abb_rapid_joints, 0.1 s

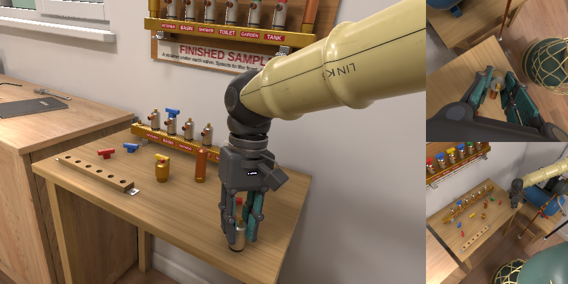R joints 113 43 53 122 96 71 12, 598 -180 808, -7 -11 -99, -86 51 0, 26. Torso joints 561. Camera 283 -379 1131, 68 61 -40, 70 -71 9
MoveAbsJ [113.4,43.0,52.7,121.8,96.1,70.8,12.2], vmax, fine, tool0;
g_MoveTo 26.4;
Set_torso [560.9];

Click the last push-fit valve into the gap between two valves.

MoveAbsJ [113.7,43.1,52.8,121.9,96.2,70.9,11.4], vmax, fine, tool0;
g_MoveTo 18.6;
